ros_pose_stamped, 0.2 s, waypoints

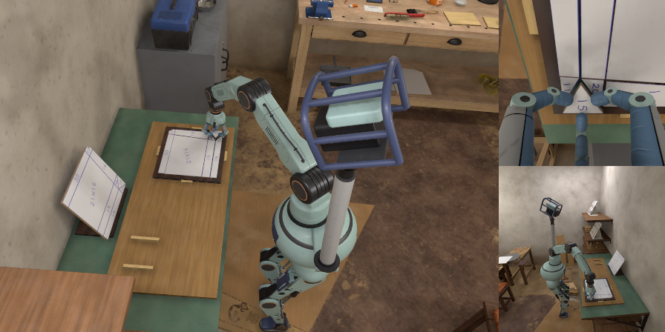R 369 -498 43, 0 -1 -100, 85 -52 1, 29, tips 0 -22 133, 20 11 132, -20 11 132. Base. Camera 239 896 1443, -2 -65 -76, -100 -4 6
pose: {position: {x: 0.3687, y: -0.4975, z: 0.0430}, orientation: {x: 0.872, y: 0.490, z: -0.004, w: 0.006}}
gripper: {position: 0.0291}
thumb: {thumb_x: 0.0000, thumb_y: -0.0224, thumb_z: 0.1326}
index: {index_x: 0.0198, index_y: 0.0114, index_z: 0.1323}
middle: {middle_x: -0.0196, middle_y: 0.0110, middle_z: 0.1325}
base: {forward: 0.0000, left: 0.0000, turn_left: 0.000}

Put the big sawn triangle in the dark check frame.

pose: {position: {x: 0.3687, y: -0.4962, z: 0.0389}, orientation: {x: 0.872, y: 0.490, z: -0.009, w: 0.008}}
gripper: {position: 0.0145}
thumb: {thumb_x: 0.0000, thumb_y: -0.0170, thumb_z: 0.1299}
index: {index_x: 0.0118, index_y: 0.0064, index_z: 0.1273}
middle: {middle_x: -0.0111, middle_y: 0.0070, middle_z: 0.1280}
base: {forward: 0.0000, left: -0.0001, turn_left: 0.000}
